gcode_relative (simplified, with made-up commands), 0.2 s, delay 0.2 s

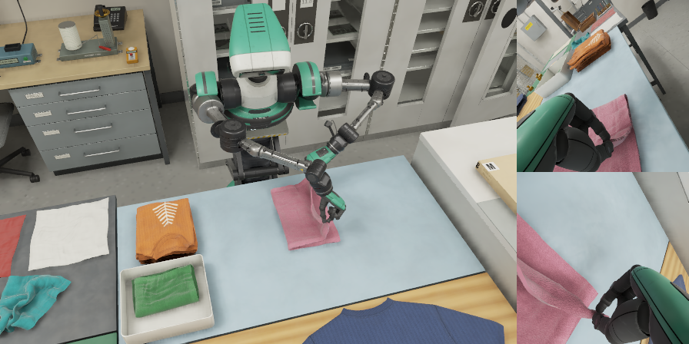R 618 151 897, 29 -27 -92, 0 96 -28, 0, tips 15 40 123, 16 55 124, 7 45 64, -10 42 57, -22 41 52. L 376 154 885, 4 -18 -98, -24 95 -19, 0, tips 15 -40 123, 16 -55 124, 7 -45 63, -10 -43 56, -22 -42 51. Base. Camera 1487 -236 2077, -69 12 -71, 17 99 -1

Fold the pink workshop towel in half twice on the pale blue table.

T2 G91 G1 X-2.3 Y0.5 Z0.8 A0.1 B-0.1 C0.2 S0.0
